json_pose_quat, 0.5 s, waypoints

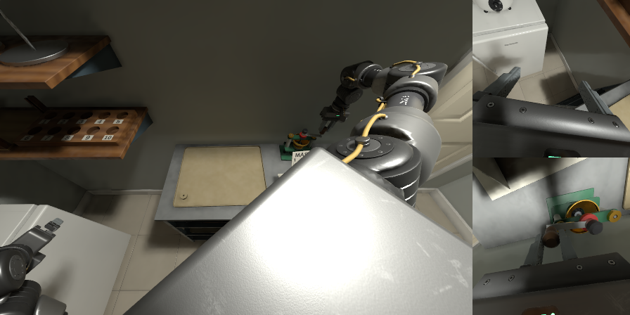R 268 -797 233, 3 4 -100, 66 75 5, 29. L 512 323 337, 69 21 -69, 29 -96 0, 110. Base. Head -41 54. Camera 106 -48 812, 45 -38 -81, -65 -76 0
{"right": {"position": [0.268, -0.797, 0.233], "rotation": [0.008, 0.352, 0.936, 0.022], "gripper": 0.029}, "left": {"position": [0.512, 0.323, 0.337], "rotation": [0.060, -0.910, -0.136, -0.386], "gripper": 0.110}, "base": [0.000, 0.000, 0.000], "head": [-0.708, 0.939]}

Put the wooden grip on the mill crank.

{"right": {"position": [0.269, -0.797, 0.218], "gripper": 0.018}, "left": {"rotation": [0.057, -0.912, -0.137, -0.383]}}
